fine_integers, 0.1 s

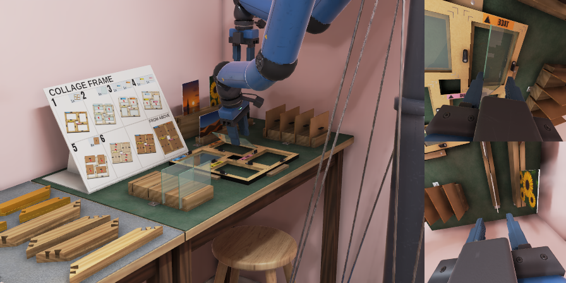R 627 -349 229, 1 0 -100, 100 0 1, 43. L 474 -100 55, 1 -34 -94, 0 -94 34, 44. Base. Camera -549 1426 614, 57 -77 -30, -81 -59 -1
62701,-34887,22887,22192,22177,57,4331,47363,-9984,5491,27905,44,79,4375,0,0,0

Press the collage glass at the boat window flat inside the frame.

62710,-34872,22887,22191,22176,52,4331,47372,-8481,4164,27903,42,86,4370,1,-10,-4
